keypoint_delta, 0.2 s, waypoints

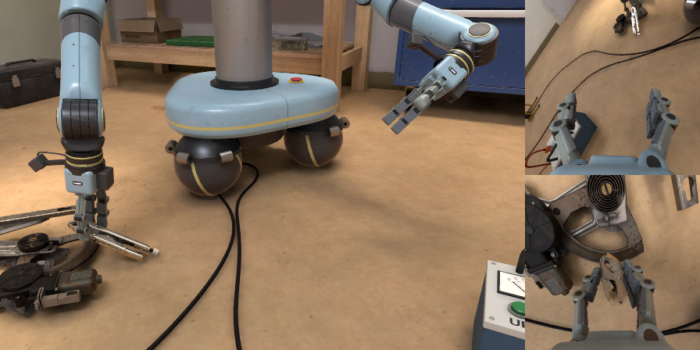R -352 429 717, -13 99 4, 7 -3 100, 37. L 262 227 772, -74 52 -43, -10 56 83, 104. Camera 502, -1 41 91, 100 2 0

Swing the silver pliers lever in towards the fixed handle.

R492526499498499542494501469 L500500500500500500500500500
